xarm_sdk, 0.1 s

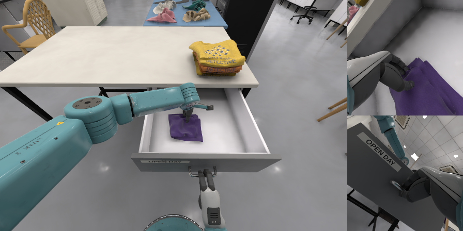R 341 -98 688, 86 0 -50, 50 -1 86, 0, tips 16 41 123, 21 54 125, 4 55 125. L 618 -65 658, -18 0 -98, -98 2 18, 31, tips 16 -24 124, 21 -70 125, 4 -70 125. Base. Head 0 52. Camera 231 0 1169, 62 0 -79, 0 -100 0
right.set_servo_cartesian([340.9, -98.1, 687.9, 120.2, -0.3, 89.8])
right.set_gripper_position(0)
right.move_thumb(16.1, 40.8, 123.1)
right.move_index(21.3, 53.9, 125.3)
right.move_middle(3.7, 54.8, 124.7)
left.set_servo_cartesian([618.0, -65.1, 658.3, 169.7, -0.3, -91.3])
left.set_gripper_position(278)
left.move_thumb(15.6, -23.6, 124.3)
left.move_index(21.1, -70.0, 125.2)
left.move_middle(4.0, -70.0, 124.9)
base.move(0.0, 0.0, 0.0)
head.move(0.0, 51.9)

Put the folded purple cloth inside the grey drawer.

right.set_servo_cartesian([336.9, -99.1, 689.9, 120.1, -0.3, 89.7])
right.move_thumb(19.8, 69.9, 108.1)
right.move_index(19.3, 31.4, 113.7)
right.move_middle(4.7, 44.6, 119.5)
left.set_servo_cartesian([620.3, -66.0, 663.2, 174.2, -0.1, -93.8])
left.set_gripper_position(276)
left.move_thumb(15.5, -23.8, 124.3)
left.move_index(21.2, -69.9, 125.2)
left.move_middle(4.0, -69.9, 124.8)
base.move(0.0, -0.2, 0.0)
head.move(-0.1, 51.9)
